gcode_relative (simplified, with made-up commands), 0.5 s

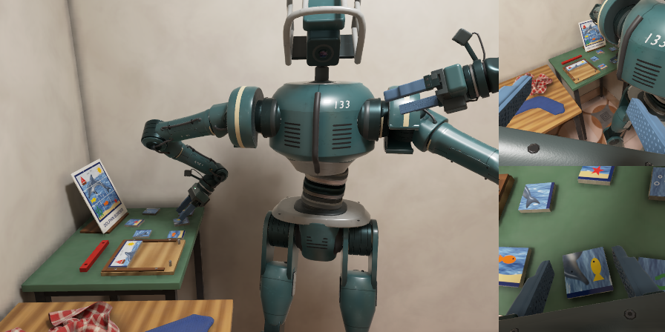R -101 -525 860, 38 -61 -69, -85 -53 0, 68. L 309 179 1329, -23 -92 -32, -89 33 -32, 110. Base. Camera 1142 101 1425, -93 -26 -27, -27 96 -3

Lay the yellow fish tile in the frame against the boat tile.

T1 G91 G1 X-0.2 Y-0.1 Z-17.4
